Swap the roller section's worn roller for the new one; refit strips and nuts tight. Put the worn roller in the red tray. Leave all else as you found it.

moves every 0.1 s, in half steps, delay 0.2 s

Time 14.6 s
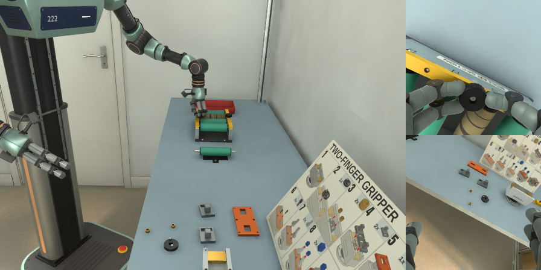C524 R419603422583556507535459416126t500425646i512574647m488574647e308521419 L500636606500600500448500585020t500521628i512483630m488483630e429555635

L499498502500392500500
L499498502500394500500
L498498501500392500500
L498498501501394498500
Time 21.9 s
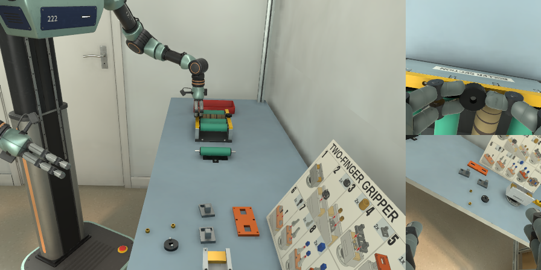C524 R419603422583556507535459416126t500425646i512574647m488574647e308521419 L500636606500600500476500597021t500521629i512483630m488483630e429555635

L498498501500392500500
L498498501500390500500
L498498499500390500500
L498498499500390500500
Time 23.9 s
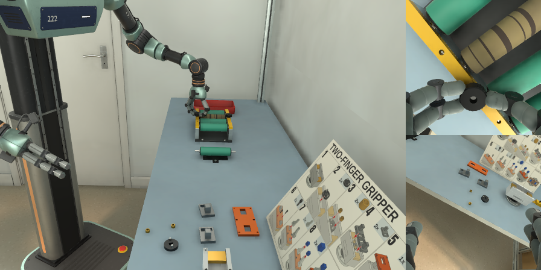C524 R419604422583556507535459416126t500425646i512574647m488574647e308521419 L500635606500600500579500438021t500521629i512483630m488483631e429555635

Lt500494498i500505498m500505498
L500498500500502500500t500498499i500502499m500502499
L498498501500504500500t500501500i500499500m500499500
L498498501500506500500t500502500i500498500m500498500
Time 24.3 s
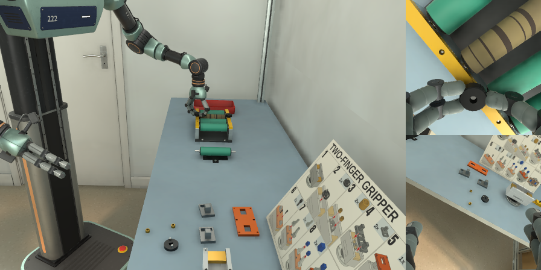C524 R419603423583556507535459416126t500425646i512574647m488574647e308521419 L500635606500600500579500438021t500521629i512483630m488483631e429555635

L499500502500514500500t500503500i500497500m500497500
L499500502500550500500t500504500i500496500m500496500
L498498499500588500500t500504500m500496500
L498498499500606500500t500501500
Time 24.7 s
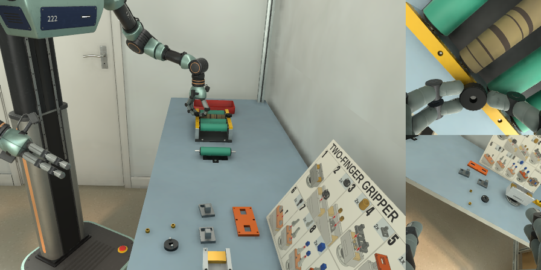C524 R419604422583556507535459416126t500425646i512574647m488574647e308521419 L500635606500600500575500434025t500523629i512481631m488481631e429555635

L498498501500608500500i500498500m500497500
L498500501500610500500
L498500501500612500500
L499498502500610500500i500499500
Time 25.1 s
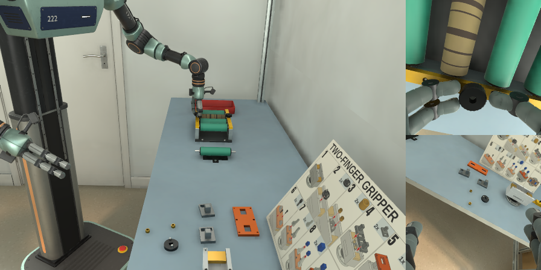C524 R419604422583556507535459416126t500425646i512574647m488574647e308521419 L500635606500600500511500401031t500526629i512478631m488477631e429555635

L499498502500610500500
L498498499500612500500
L498498499500610500500
L498498501500610500500
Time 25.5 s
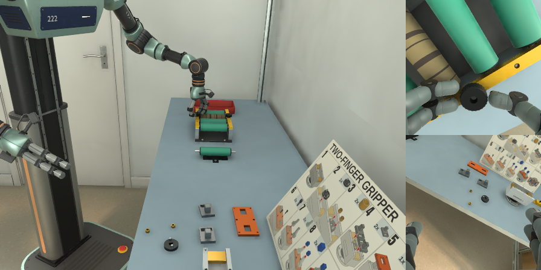C524 R419603422583556507535459416126t500425646i512574647m488574647e308521419 L500635606500600500434500425032t500525629i512476631m488476631e429555635

L499498502500612500500
L499500502500612500500
L498500501500610500500
L498498499500610500500
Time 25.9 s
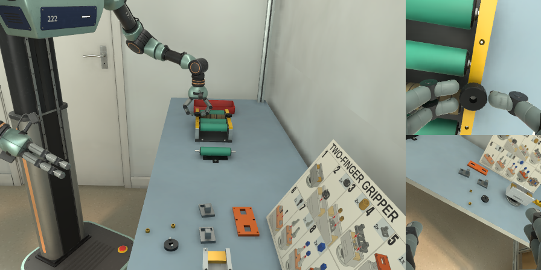C524 R419604422583556507535459416126t500425646i512574647m488574647e308521419 L500635606500600500400500498032t500525629i512476631m488476631e429555635

L500498500500612500500
L499498502500610500500
L498498501500612500500
L498498501500610500500
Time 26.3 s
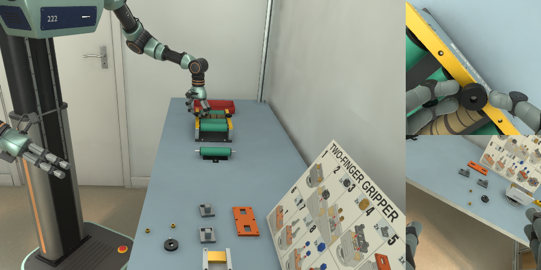C524 R419603422583556507535459416126t500425646i512574647m488574647e308521419 L500635606500600500431500572032t500525629i512476631m488476631e429555635

L498500499500612500500
L498500499500612500500
L500498500500612500500
L499498502500610500500
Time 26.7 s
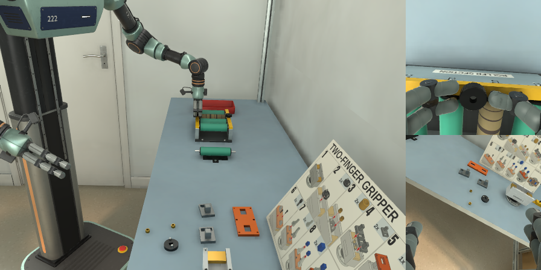C524 R419603422583556507535459416126t500425646i512574647m488574647e308521419 L500635606500600500507500600032t500525629i512476631m488476631e429555635

L499498502500612500500
L498498501500610500500
L498498501500610500500
L498498501500610500500
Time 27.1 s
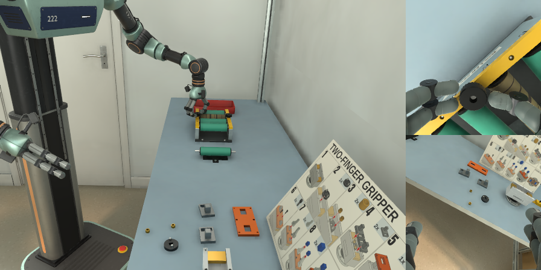C524 R419604422583556507535459416126t500425646i512574647m488574647e308521419 L500635606500600500579500562032t500525629i512476631m488476631e429555635

L498500499500604500500
L500500500501564498500
hold
L498498501500504500500
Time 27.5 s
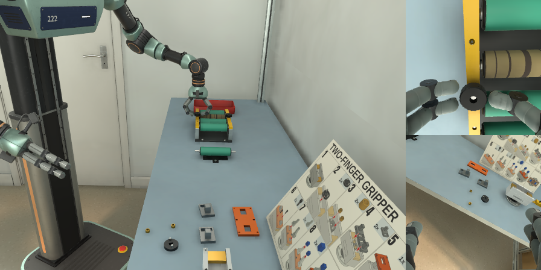C524 R419603422583556507535459416126t500425646i512574647m488574647e308521419 L500635606500600500599500485032t500525629i512476631m488476631e429555635

L498498501
hold
Lt500496501i500504500m500505500
L499498502500496500500t500495501i500505500
Li500505500m500506500
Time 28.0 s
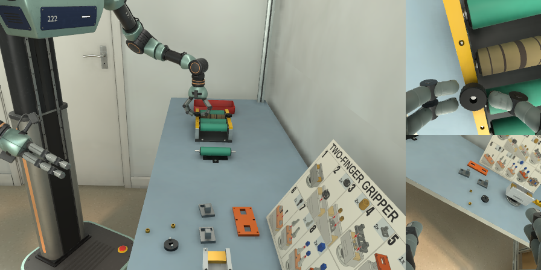C524 R419603422583556507535459416126t500425646i512574647m488574647e308521419 L500635606500600500597500475032t500525629i512476631m488476631e429555635

L498498499500494500500t500499500i500505500m500506500
L498498501500494500500t500502500i500505500m500506500
L498498501500494500500t500501499i500501499m500501499
L499500502500488500500t500497498i500502499m500502498
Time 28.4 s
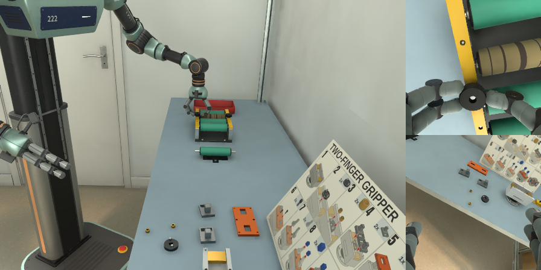C524 R419604422583556507535459416126t500425646i512574647m488574647e308521419 L500635606500600500598500479023t500522630i512481631m488482631e429555635

L500500500500452500500t500493497i500503498m500504497
L500498500500412500500t500493497i500504498
L500498500500394500500t500493497i500505498m500506497
L498498499501388498500t500493497i500506498m500507497
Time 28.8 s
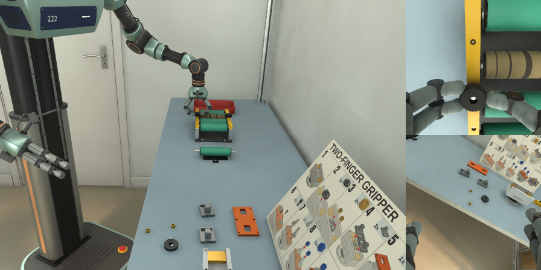C524 R419603422583556507535459416126t500425646i512574647m488574647e308521419 L500635606500600500600500504022t500521629i512483630m488482631e429555635

L498498499501390498500t500493497m500508497
L498498499498392499500
L500498500498388499500
L499498502500388500500m500507497
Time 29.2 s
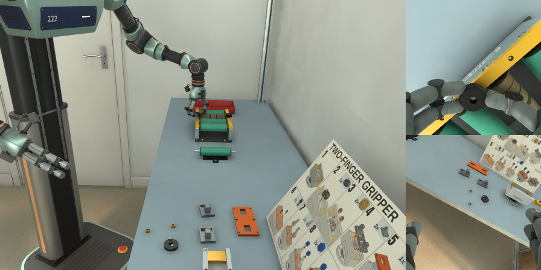C524 R419603423583556507535459416126t500425646i512574647m488574647e308521419 L500635606500600500565499576021t500521629i512483630m488483630e429555635

L500498500500388500500
L500498500500390500500
L499498502500388500500
L499498502500388500500
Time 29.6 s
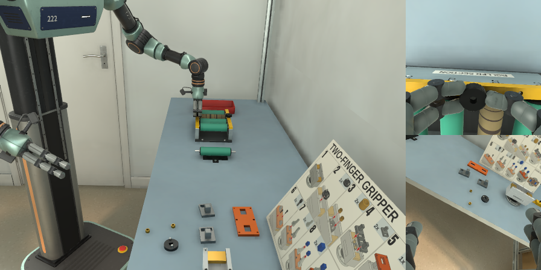C524 R419603422583556507535459416126t500425646i512574647m488574647e308521419 L500635606500600500488500599021t500521629i512483630m488483631e429555635

L499498502500388500500
L499498502500388500500
L499498502498390499500
L499498502498390499500
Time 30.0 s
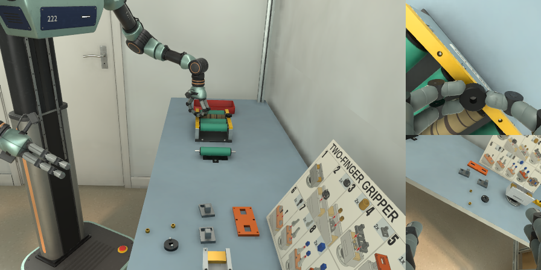C524 R419604422583556507535459416126t500425646i512574647m488574647e308521419 L500635606500600500418500557021t500521629i512483630m488483631e429555635

L499498502500388500500
L499498502500388500500
L499498502500390500500
L499498502500390500500
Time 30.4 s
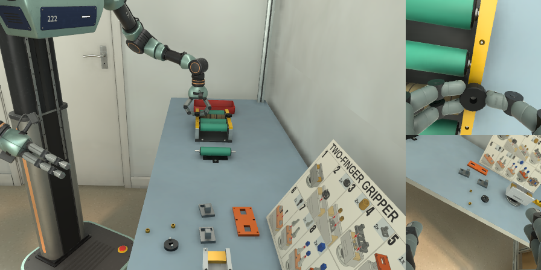C524 R419604422583556507535459416126t500425646i512574647m488574647e308521419 L500635606500600500402500478021t500521629i512483631m488483631e429555635

L498498501500388500500
L498498501500390500500
L498498501500390500500
L498498501500390500500
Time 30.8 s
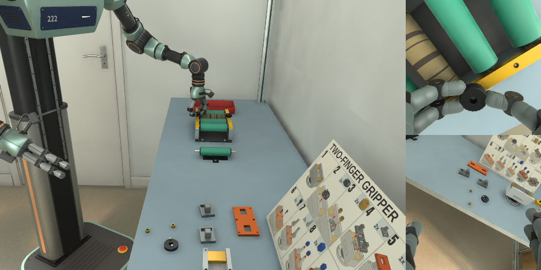C524 R419604422583556507535459416126t500425646i512574647m488574647e308521419 L500635606500600500450500413021t500521629i512483631m488483631e429555635

L498498501498390499500
L498498501498388499500
L498498501500388500500
L498498501500396500500
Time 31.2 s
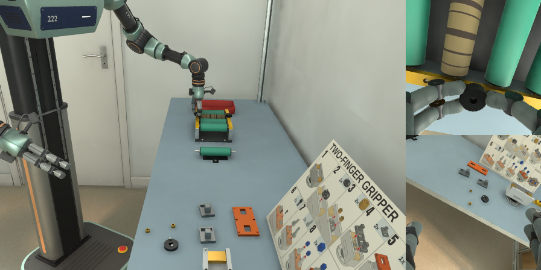C524 R419604422583556507535459416126t500425646i512574647m488574647e308521419 L500635606500600500530500405021t500521629i512484631m488483631e429555636

L498498499500434500500
hold
Li500506497
hold
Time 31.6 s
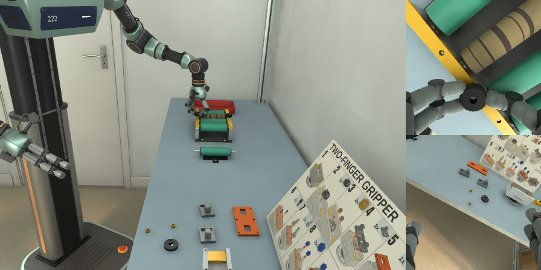C524 R419604422583556507535459416126t500425646i512574647m488574647e308521419 L500635606500600500579500438020t500521629i512483631m488483631e429555636

Lt500495498i500505498m500505498
L498498501500502500500t500498499i500502499m500502499
L498498501500504500500t500501500i500499500m500499500
L498498499500506500500t500502500i500498500m500498500
L500498500500512500500t500503500i500496500m500497500
L500498500500548500500t500504500i500496500m500496500
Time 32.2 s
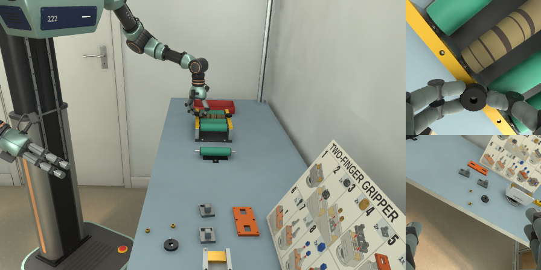C524 R419603422583556507535459416126t500425646i512574647m488574647e308521419 L500635606500600500578500437022t500522630i512483631m488482631e429555636

L498498501500588500500i500494500m500494500
L498498501500608500500t500501500i500496500m500496500
L499498502500612500500
L499498502500612500500t500499500
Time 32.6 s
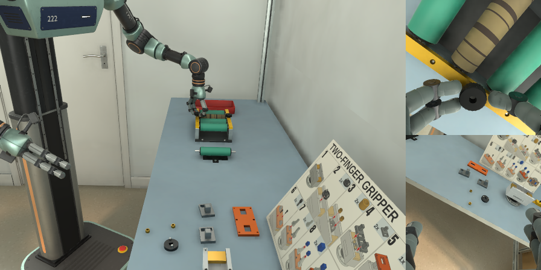C524 R419604422583556507535459416126t500425646i512574647m488574647e308521419 L500635606500600500551500414030t500526629i512478631m488478631e429555635

L498500501500612500500
L498500501500612500500
L498498499498610499500
L498498499498610499500
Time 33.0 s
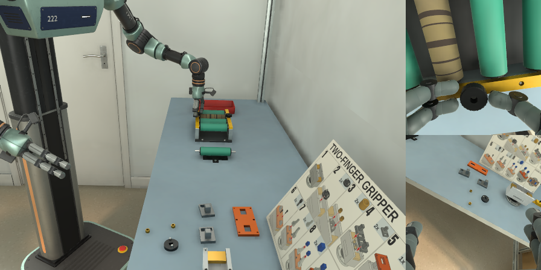C524 R419604422583556507535459416126t500425646i512574647m488574647e308521419 L500635606500600501470500405032t500525629i512476631m488476631e429555635

L499498502500612500500
L499498502500612500500
L498498499500612500500
L498500499500612500500
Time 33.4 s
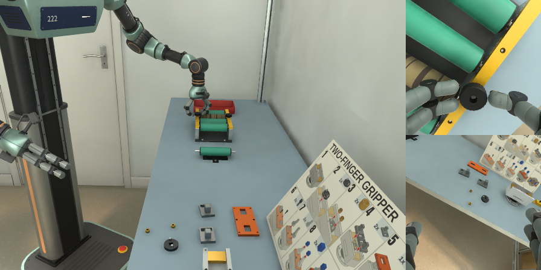C524 R419603422583556507535459416126t500425646i512574647m488574647e308521419 L500635606500600500410500457032t500525629i512476631m488476631e429555635

L498500501500612500500
L499498502500610500500
L499498502500610500500
L499498502500612500500
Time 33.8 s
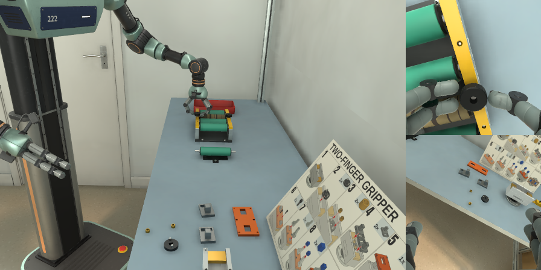C524 R419604422583556507535459416126t500425646i512574647m488574647e308521419 L500635606500600500408500539032t500525629i512476631m488476631e429555635

L498498501500612500500
L498498499500610500500
L498498499500612500500
L498498499500612500500
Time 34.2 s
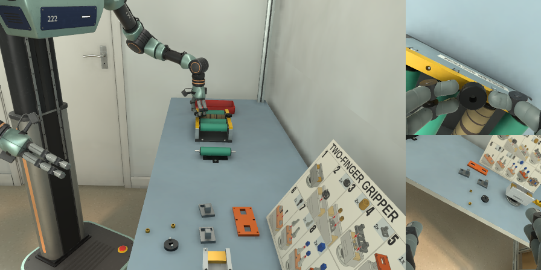C524 R419604422583556507535459416126t500425646i512574647m488574647e308521419 L500635606500600500466500594032t500525629i512476631m488476631e429555635

L499500502500612500500
L499500502500612500500
L498498501500610500500
L498498499500610500500
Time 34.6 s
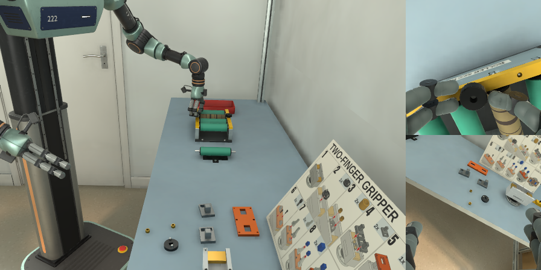C524 R419604422583556507535459416126t500425646i512574647m488574647e308521419 L500635606500600500547500588032t500525629i512476631m488476631e429555635

L498498499500612500500
L499498502500610500500
L499498502500602500500
L498500501500564500500
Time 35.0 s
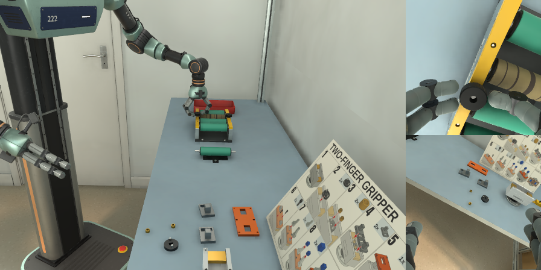C524 R419603422583556507535459416126t500425646i512574647m488574647e308521419 L500635606500600500597500524032t500525629i512476631m488476631e429555635

L498500499498524499500
hold
hold
L498498501500498500500t500496500i500504500m500505500
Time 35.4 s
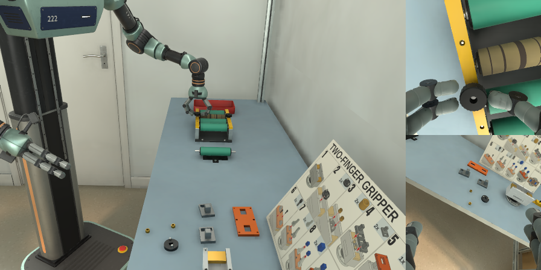C524 R419604422583556507535459416126t500425646i512574647m488574647e308521419 L500635606500600500597500475032t500525629i512476631m488476631e429555635

L498498501500496500500t500495500i500505500
L498498501500494500500i500505500m500505500
L498498501500494500500t500502500i500505500m500506500
L498500501500494500500t500502500i500505500m500506500
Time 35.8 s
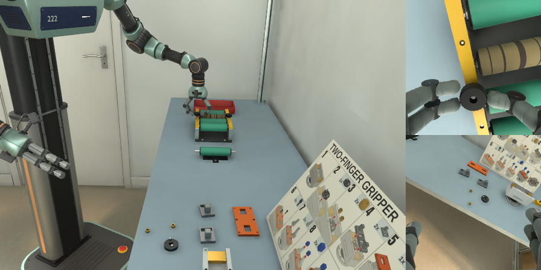C524 R419603422583556507535459416126t500425646i512574647m488574647e308521419 L500635606500600500597500476027t500523630i512479631m488479631e429555636

L498500501500486500500i500505500m500501500
L499498502500450500500t500498499i500501499m500502499
L502498501500412500500t500494497i500502498m500503497
L500500500500394500500t500493497i500502498m500505497
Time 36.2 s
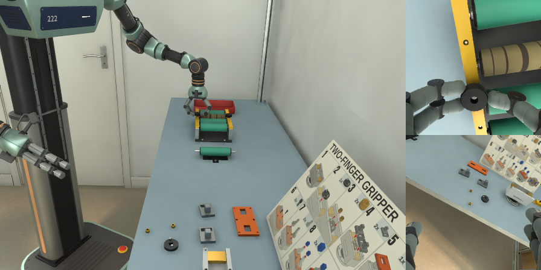C524 R419603422583556507535459416126t500425646i512574647m488574647e308521419 L500635606500600500599500483024t500524630i512483631m488483631e429555636

L500498500500390500500i500503498m500506497
L500496500500392500500i500504498
L500498500500392500500t500494498m500507497
L500498500500388500500i500505498
